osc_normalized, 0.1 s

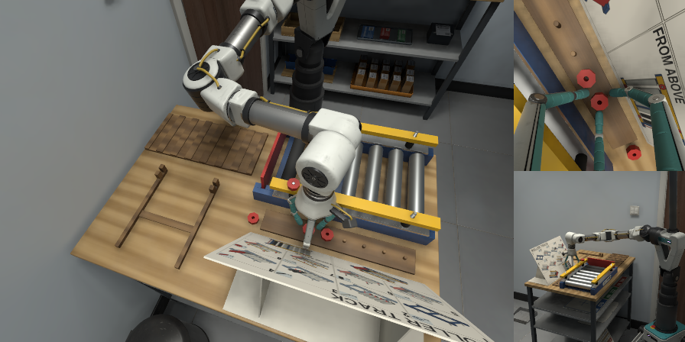R 523 -577 20, 0 0 -100, -46 -89 0, 42, tips 0 -27 199, 24 13 199, -24 13 199. Base. Camera 669 -819 683, -47 33 -82, 65 75 -7

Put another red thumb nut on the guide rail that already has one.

[0.000, 0.000, 0.000, 0.000, 0.000, 0.000, 0.54, 0.000, 0.006, 0.000, -0.009, -0.005, 0.000, 0.013, 0.000, 0.000, 0.000, 0.000, 0.000]
